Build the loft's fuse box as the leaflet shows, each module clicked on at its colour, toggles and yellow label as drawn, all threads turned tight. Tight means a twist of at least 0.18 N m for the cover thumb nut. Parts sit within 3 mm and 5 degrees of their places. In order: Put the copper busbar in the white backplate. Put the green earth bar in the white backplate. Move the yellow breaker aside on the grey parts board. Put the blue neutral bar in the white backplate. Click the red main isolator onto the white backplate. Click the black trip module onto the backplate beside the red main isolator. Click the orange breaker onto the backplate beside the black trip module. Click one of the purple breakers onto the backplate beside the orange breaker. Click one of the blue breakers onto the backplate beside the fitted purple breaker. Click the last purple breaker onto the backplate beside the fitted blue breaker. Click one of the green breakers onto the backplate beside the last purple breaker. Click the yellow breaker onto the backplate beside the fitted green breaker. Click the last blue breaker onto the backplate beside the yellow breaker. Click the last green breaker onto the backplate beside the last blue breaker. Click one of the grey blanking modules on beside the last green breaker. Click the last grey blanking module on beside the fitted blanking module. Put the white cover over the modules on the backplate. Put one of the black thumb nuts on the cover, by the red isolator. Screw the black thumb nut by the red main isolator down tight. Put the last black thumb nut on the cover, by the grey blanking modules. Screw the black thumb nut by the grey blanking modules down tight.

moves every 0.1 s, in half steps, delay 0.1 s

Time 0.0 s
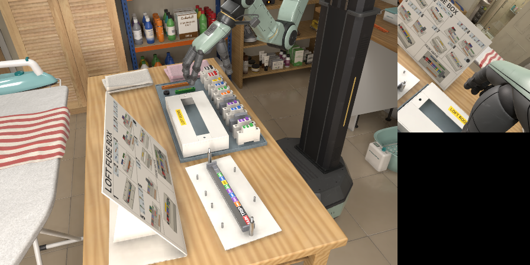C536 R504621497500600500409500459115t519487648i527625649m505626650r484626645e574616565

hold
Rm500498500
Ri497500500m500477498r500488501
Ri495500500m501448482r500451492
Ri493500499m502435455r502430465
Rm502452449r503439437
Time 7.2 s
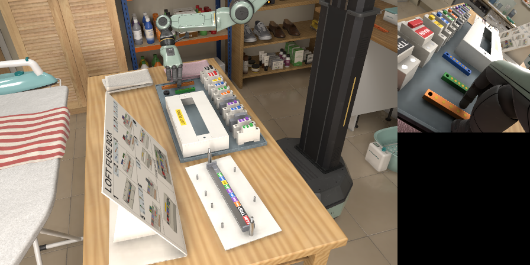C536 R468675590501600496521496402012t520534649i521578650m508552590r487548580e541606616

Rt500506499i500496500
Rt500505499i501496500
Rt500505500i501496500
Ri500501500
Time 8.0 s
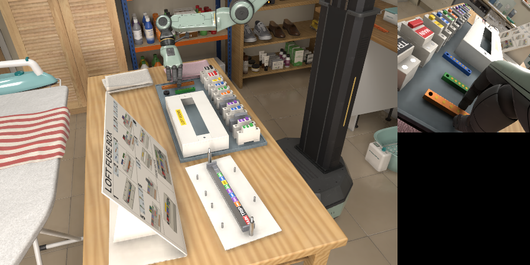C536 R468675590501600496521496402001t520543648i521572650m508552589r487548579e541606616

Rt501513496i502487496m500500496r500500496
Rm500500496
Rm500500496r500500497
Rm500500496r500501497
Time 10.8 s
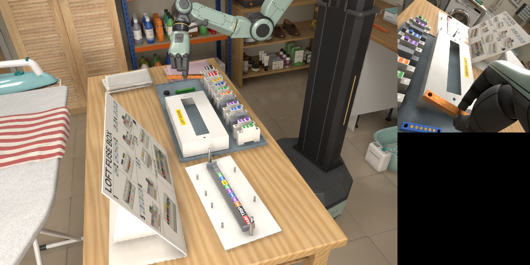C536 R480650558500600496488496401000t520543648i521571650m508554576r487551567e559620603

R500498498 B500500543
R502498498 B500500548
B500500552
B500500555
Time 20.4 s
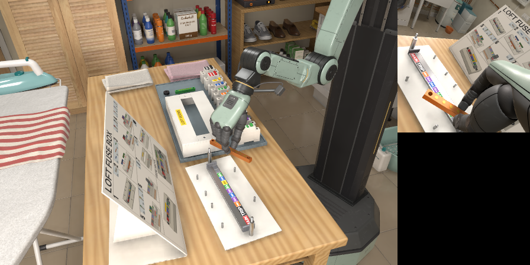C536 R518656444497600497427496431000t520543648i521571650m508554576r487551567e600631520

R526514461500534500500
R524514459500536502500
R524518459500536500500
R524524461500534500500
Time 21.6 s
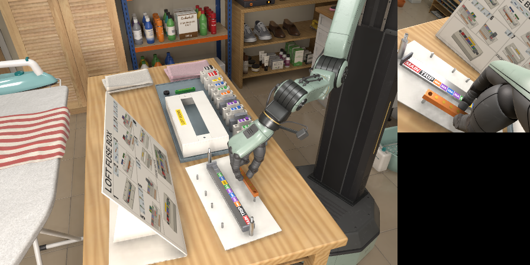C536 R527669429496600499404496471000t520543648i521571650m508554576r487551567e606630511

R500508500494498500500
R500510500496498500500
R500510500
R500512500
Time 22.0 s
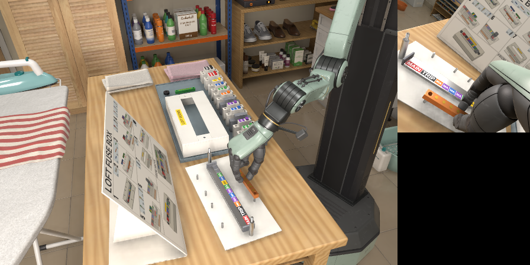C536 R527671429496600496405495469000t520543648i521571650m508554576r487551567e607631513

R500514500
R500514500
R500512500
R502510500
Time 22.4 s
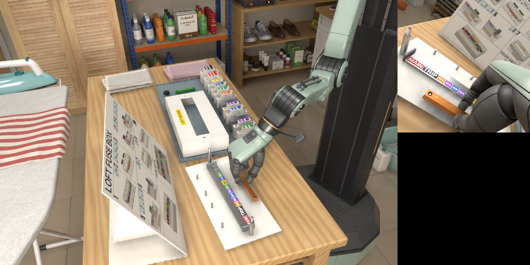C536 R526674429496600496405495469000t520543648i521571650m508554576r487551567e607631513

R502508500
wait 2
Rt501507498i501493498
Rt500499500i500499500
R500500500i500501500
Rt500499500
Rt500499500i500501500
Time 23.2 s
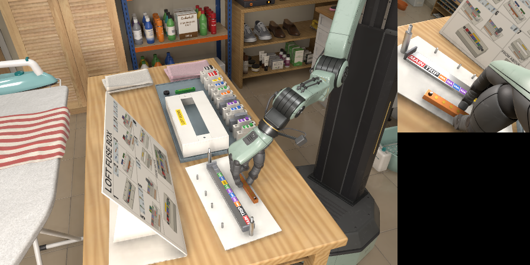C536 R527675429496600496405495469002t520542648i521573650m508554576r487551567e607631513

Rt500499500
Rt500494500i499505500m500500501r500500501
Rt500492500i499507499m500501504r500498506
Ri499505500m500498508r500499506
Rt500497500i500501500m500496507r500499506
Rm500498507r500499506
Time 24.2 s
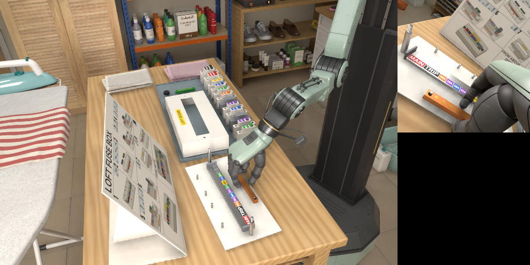C536 R527676429496600496405495469012t520534648i521578650m508552588r487549578e607631513

R498470504r500500501
R495442512500504500500
R486432539500514500500
R477436567500522500500m499500501
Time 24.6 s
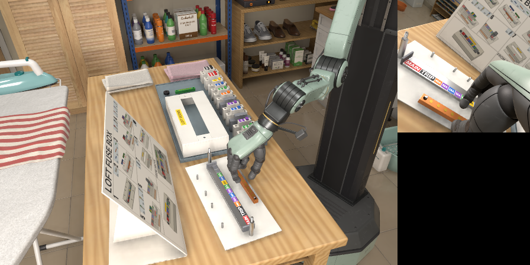C536 R526669430496600496405495470012t520534648i521578650m508552589r487549580e607631513

R470454587502528500500
R464472598502532498500
R465488604502534498500
R463496604502534500500
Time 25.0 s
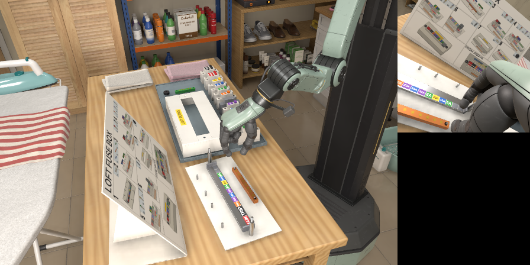C536 R520659448496600496401495490012t520534648i521578650m508552590r487549580e607632517

R463500604502534500500
R463500606504536500500
R463502606504536500500
R463502604502534500500
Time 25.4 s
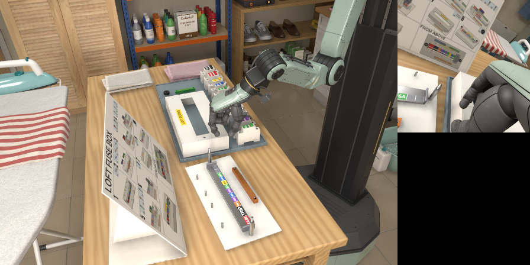C536 R512658470495600498401496516012t520534648i521578650m507552590r487549580e607633523

R463502604502534500500
R463502604502534500500
R465502606502536500500
R465500604504536500500
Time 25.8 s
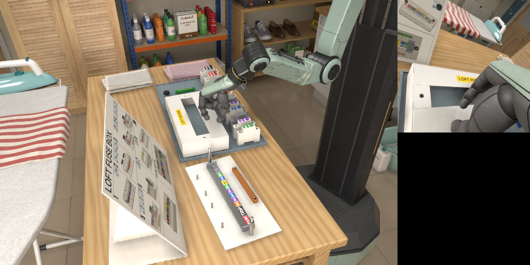C536 R504658493495600499409496540012t520534648i521578650m507552590r487549580e605634527

R463500604504534500500
R463500604502534500500
R463500604502534500500
R463502604502534500500
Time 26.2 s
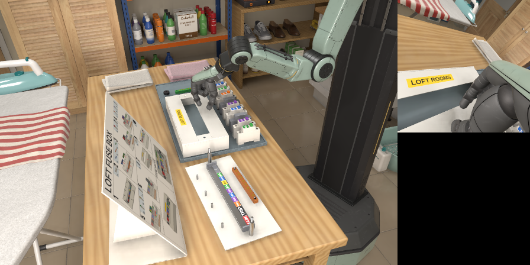C536 R497658516496600501422496563012t520534648i521578650m507552590r487549580e600633530

R463500604502534500500
R463500604502536500500
R463500604502536500500
R463500604502534500500
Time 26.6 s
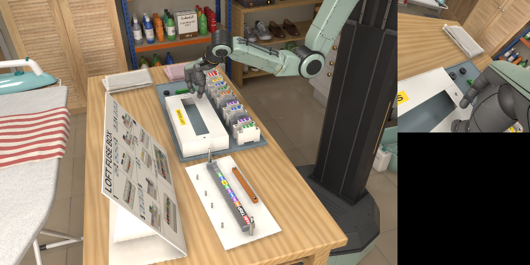C536 R490658536497600502438497578012t520534648i521578650m507552590r487549580e591630534

R463500604502534500500
R465502604502534500500
R464514600502532500500
R468528590502530500500
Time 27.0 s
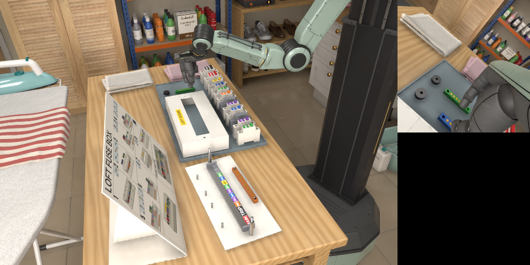C536 R481658562499600503464497593012t520534648i521578650m507552590r487549580e580625539

R479538561502520500500
R487540533502510502500
R497526512502504502500
R500508502
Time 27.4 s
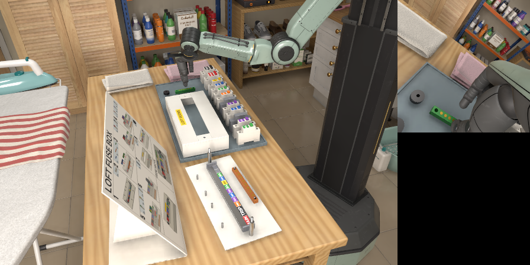C536 R476666576499600503479497598012t520534648i521578650m507552590r487549580e573621543

hold
hold
R502518498
R502536498
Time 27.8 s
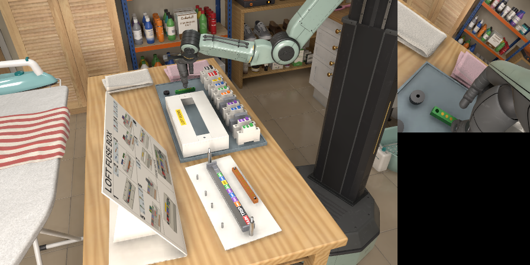C536 R476667576499600504479496598012t520534648i521578650m507552590r487549580e573621543

R502538498
R500528498
R502516500
hold
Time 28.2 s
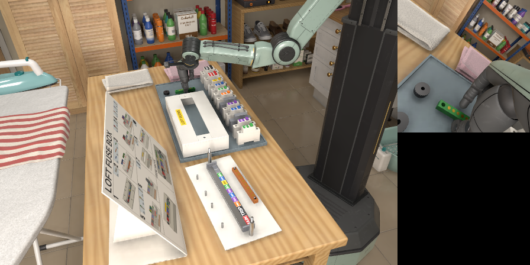C536 R476674576499600504479496598012t520534648i521578650m507552590r487549580e573621543

hold
Rt500501500i500499500
Rt500504500i500496500
hold
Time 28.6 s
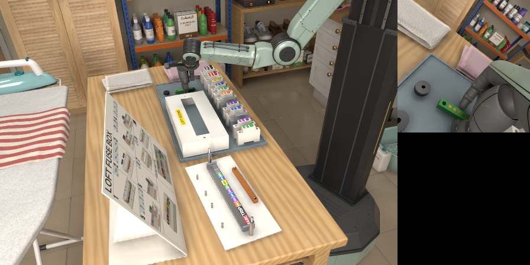C536 R476675576499600504479496598012t520534648i521578650m507552590r487549580e574621543

Rt500504500i500495500
Rt500504500i501495500
Ri501495500
Rt500504500i501495500
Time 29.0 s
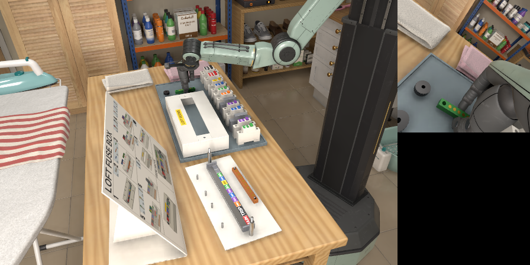C536 R476675576499600504479496598004t520539649i521572650m507552590r487549580e574621543

Rt500504500i500497500
Rt500503499i500497499
Rt500508497i501491497m501500497r500500497
Rt501513495i502486494m501500496r500500496
Rt501514496i502486495
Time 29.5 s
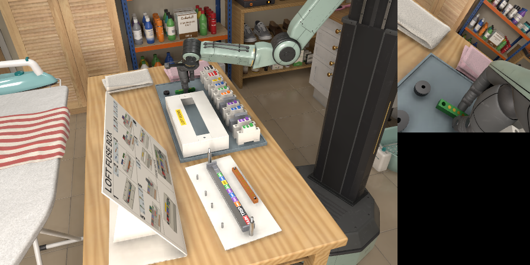C536 R476675576499600504479496598001t520540649i522570650m508552589r487549579e574621543

Rt501515496i502486495m500500496r500500497
Rm500500496r500500497
Rm500500496r500500497
Rm500500496r500500497
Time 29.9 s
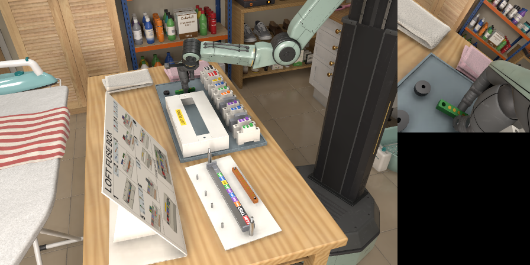C536 R476675576499600504479496598000t520541648i522569650m508552585r487549575e574621543

Rm500500496r500501497
R500496500
R500472496500498500500m500500497r500501497
R501446488500496500500
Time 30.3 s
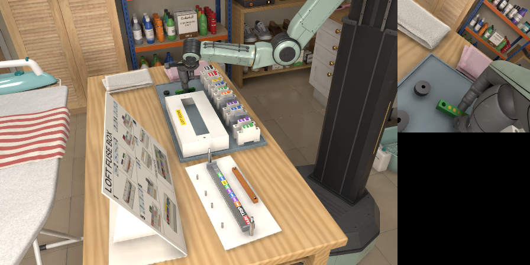C536 R476675576499600504479496598000t519542648i522569650m508552579r487550571e574621543

R504434462500488500500m500501497r500501497
R509436434500478500500
R512452413500472500500
R514470401500470498500
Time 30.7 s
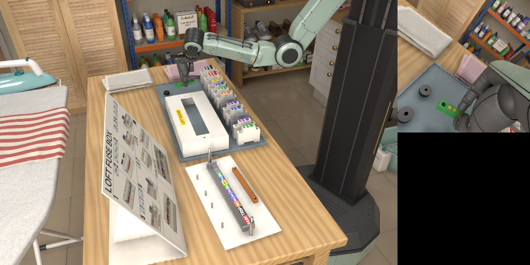C536 R477662568498600504470496595000t519542648i522569650m508553576r487551568e576623541

R515486397500468498500
R513494397500466500500
R513500395500466500500
R513500395498466500500
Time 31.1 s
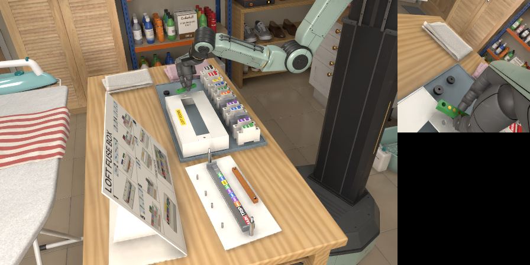C536 R480657546498600504448495585000t519542648i522569650m508554576r487551567e582626534

R515500395498466498500
R513500395498466498500
R513500395498466500500
R513500395498466500500
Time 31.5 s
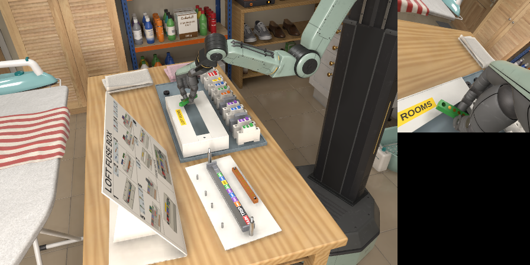C536 R483657523497600503428496569000t519542648i522569650m508554576r487551567e587628529

R513500395500466500500
R513500397500466500500
R513500397498466500500
R513500397498466500500
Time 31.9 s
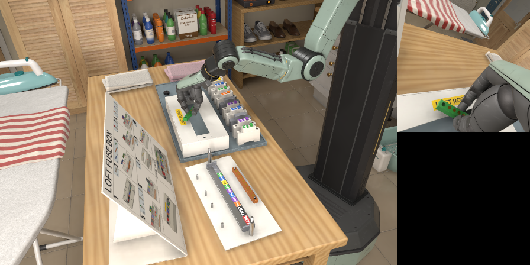C536 R485657502497600503414495551000t519542648i522569650m508554576r487551567e590628523

R513500397498466500500t503514495m500501500r500501500
R513500397498466500500
R513498395498466500500
R513498395498466500500
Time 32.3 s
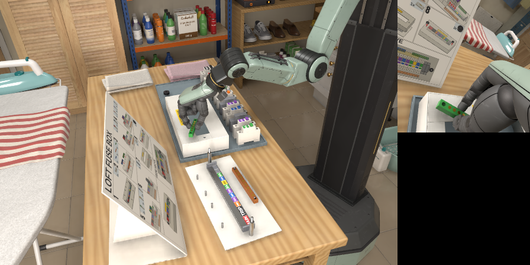C536 R488658480496600502404496527001t519542648i522569650m508554576r487551567e590627517

R513500395498466500500
R513500397498466500500
R513502397498466500500
R513508397498468500500
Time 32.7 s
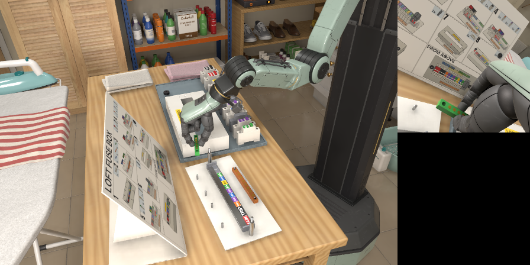C536 R492658453496600501400496498001t520542648i522569650m508554576r487552567e589624510

R512526405498470500500
R510540415498472500500
R506546446498482500500
R503544476496492500500
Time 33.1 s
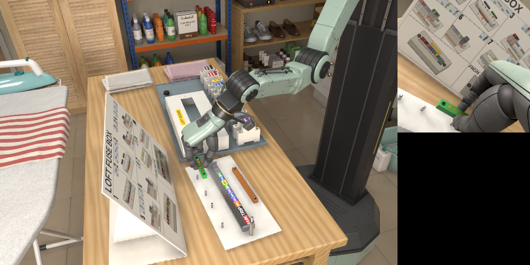C536 R494663432496600500403496475001t520542648i522569650m508554576r487552567e587619502

R500526494
hold
R498500502500500500500
hold
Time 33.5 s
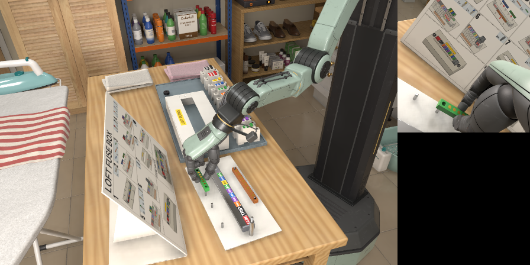C536 R495669429496600499404496471001t520542648i522569650m508554576r487552567e587619502

hold
R500502502
R500506502500502502500
R498510502
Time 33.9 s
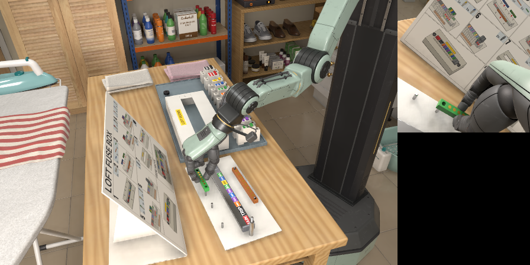C536 R494669429496600499404496471001t520542648i522569650m508554576r487552567e586619502

R498512500
R500512500
R500514500
R500516500
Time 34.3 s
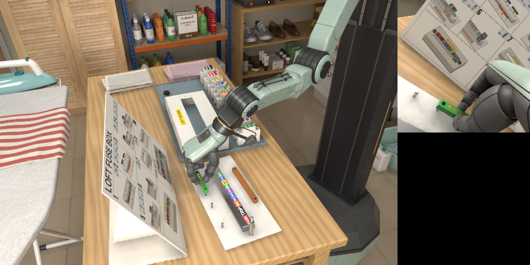C536 R494671429495600499404495472001t520542648i522569650m508554576r487552567e587619502

R500514500
R500512500
R502508502
R500502500
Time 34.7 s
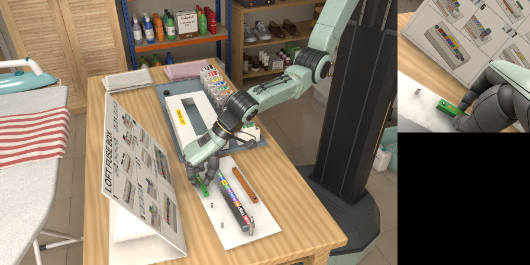C536 R494675429495600499404495472001t520542648i522569650m508554576r487552567e587619502

R500500500
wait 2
Rt501507498i501493498
Rt501500500i500499500
R500498500t500499500i500501500
hold
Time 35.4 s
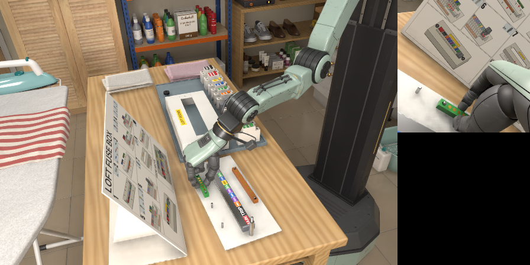C536 R494675429495600499404495472003t520541648i521570650m508554576r487552567e587619502

Rt500499500i500501500
hold
Rt500495500i499505500m500500501r500500501
Rt500494500i499507499m500501504r500498505
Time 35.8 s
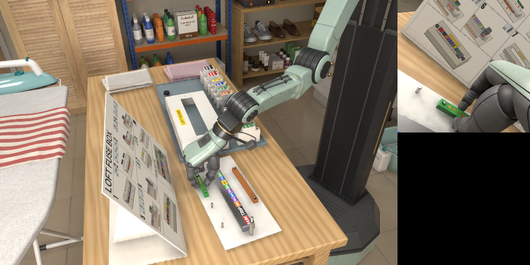C536 R494675429495600499404495472005t520539648i521572650m508554576r487552567e587619502

Rt500495500m500498508r500497508
Rt500498500i500503500m499498510r500497508
Rr500499506
Rm500500503r500500504
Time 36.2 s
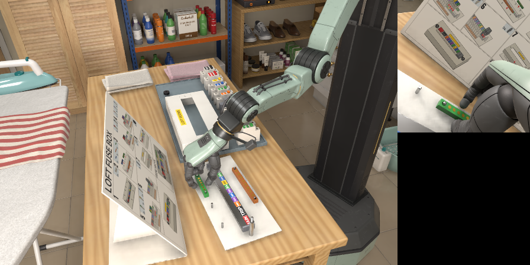C536 R494675429495600499404495472012t520534648i521578650m508552585r487548576e587619502

Rm500500503r500500503
hold
hold
R500474504t500496500i499504500m500500501
R503446512t500492500i499508500m500500501
